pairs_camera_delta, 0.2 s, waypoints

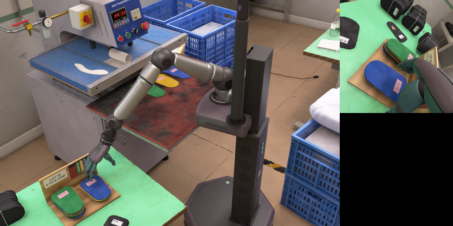R -306 264 1714, 5 81 58, -72 43 -54, 96, tips 15 -18 121, 21 111 121, 4 112 123, -13 113 119, -28 109 99. Base. Camera 1296, -5 -81 -58

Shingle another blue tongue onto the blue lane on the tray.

position x=-9 y=+16 z=-3 rotation rx=-0.5 ry=+0.0 rz=+0.0 thumb thumb_x=+0 thumb_y=+0 thumb_z=+0 index index_x=+0 index_y=+0 index_z=+0 middle middle_x=+0 middle_y=+0 middle_z=+0 ring ring_x=+0 ring_y=+0 ring_z=+0 little little_x=+0 little_y=+0 little_z=+0 | base forward=+0 left=+0 turn_left=+0.0
